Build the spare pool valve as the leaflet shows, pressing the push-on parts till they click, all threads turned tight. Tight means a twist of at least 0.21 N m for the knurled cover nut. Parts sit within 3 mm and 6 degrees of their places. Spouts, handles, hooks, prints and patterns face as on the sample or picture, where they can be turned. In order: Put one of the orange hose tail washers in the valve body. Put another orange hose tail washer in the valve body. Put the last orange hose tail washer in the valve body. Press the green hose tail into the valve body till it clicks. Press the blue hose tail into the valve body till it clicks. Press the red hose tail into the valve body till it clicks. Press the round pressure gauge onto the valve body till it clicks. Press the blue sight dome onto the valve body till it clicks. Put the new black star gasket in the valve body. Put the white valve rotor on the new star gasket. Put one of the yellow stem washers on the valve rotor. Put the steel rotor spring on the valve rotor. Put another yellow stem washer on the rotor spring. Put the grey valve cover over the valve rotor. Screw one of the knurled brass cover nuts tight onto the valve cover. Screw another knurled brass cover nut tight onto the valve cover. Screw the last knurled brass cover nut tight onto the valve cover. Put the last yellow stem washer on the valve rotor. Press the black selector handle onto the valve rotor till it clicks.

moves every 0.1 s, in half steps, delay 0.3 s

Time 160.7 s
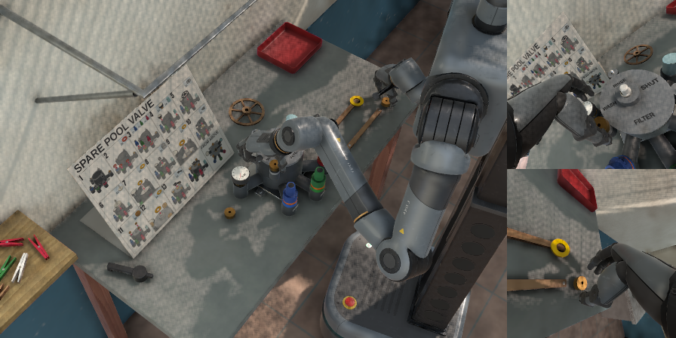C553 R599840574524597508469500595049t516514624i527579625m506580625r487540566e675769580 L502817492500600500585500448085t519508622i528407625m506407625r487460566e574785408

L517498539t503494501
L534498526t507496501
L542500505t508501500
L541502485t507507500
L526502466t504511500e524490466
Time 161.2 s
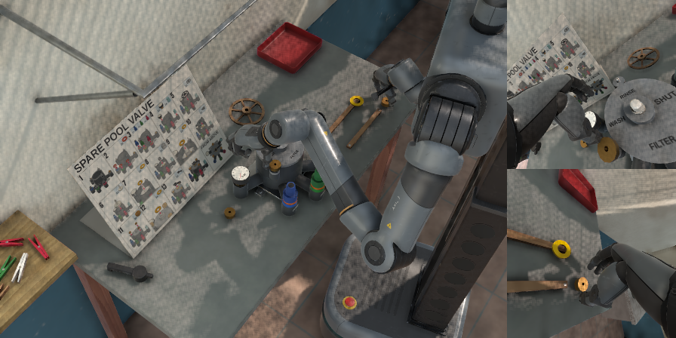C553 R598840574524597508469500595049t516514624i527579625m506580625r487540566e675769580 L499817500500600500585500447070t510494623i528407625m506407625r487460566e570787414

L507504454t499514499
L483502459t495512499
L464502467t493508499
L455500491t492501499
L459500515t494496500
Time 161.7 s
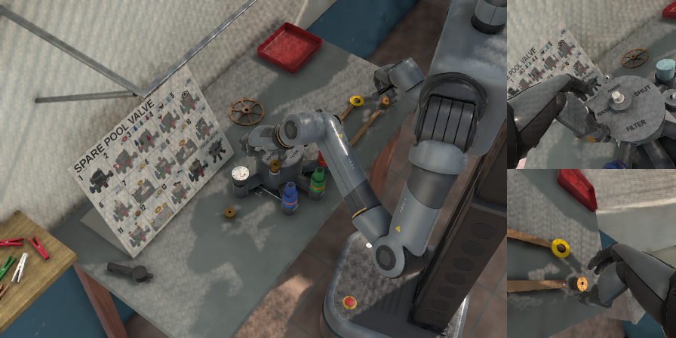C553 R599840575524597508469500595049t516514624i527579625m506580625r487540566e675769580 L506817495500600500585500447077t524501624i528407625m506407625r487460566e575785408

L476498534t496493501
L495498544t500493501
L517498539t503493501
L534498528t508495501
R504500502 L545500511t510500501
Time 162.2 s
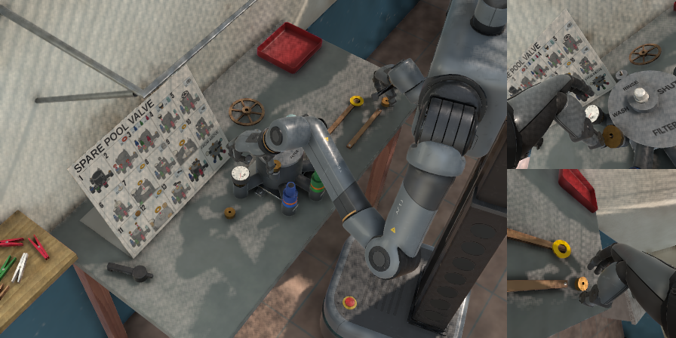C553 R598840574524597508469500595049t516514624i527579625m506580625r487540566e675769580 L497817496500600500585500447081t510504622i528407625m506407625r487460566e569786412

L543502487t510507501
R502498498 L528504466t506511500
L507504452t502513499
L483502459t497511499
R496500498 L464502469t495507499
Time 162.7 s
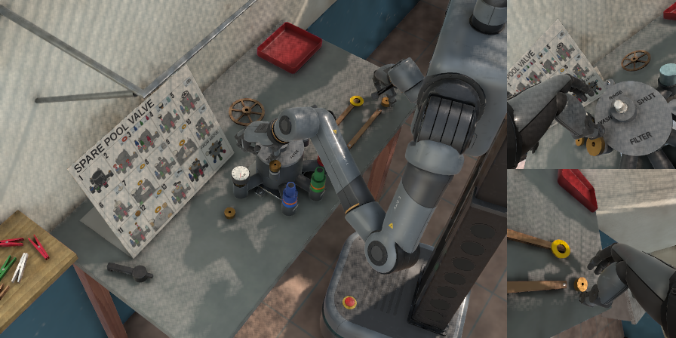C553 R598840575524597508469500595049t516514624i527579625m506580625r487540566e675769580 L504817501500600500585500447066t519490624i528407625m506407625r487460566e572787412

L456500493t494501500
L459500515t493496500
R500502502 L473498536t495493501
L493498546t499491501
L517498541t503492501
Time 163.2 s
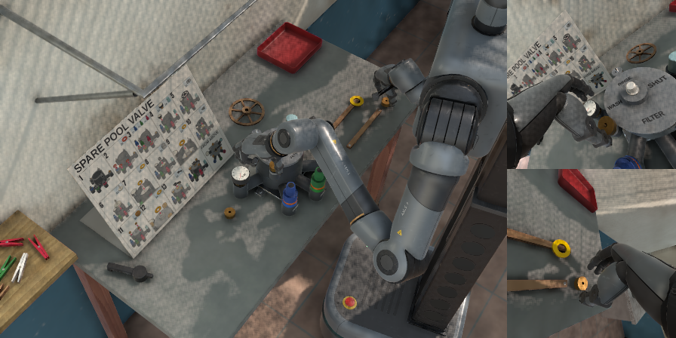C553 R598840574524597508469500595049t516514624i527579625m506580625r487540566e675770580 L500817492500600500585500447085t518509622i528407625m506407625r487460566e571785409

R504500502 L536498531t508494501
L545500509t510500501
L543502485t508505501
R500498498 L529504464t504509500
L511504453t500511499
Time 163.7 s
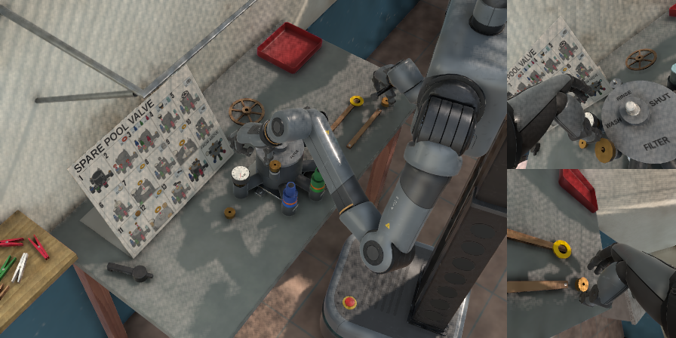C553 R598840575524597508469500595049t516514624i527579625m506580625r487540566e675769580 L501817501500600500584500446068t514492623i528407625m506407625r487460566e571787413

L500502464t497509499
L497500484t494506499
Lt495502500
Lt497498500
L502500502t498495501i500502500m500502500
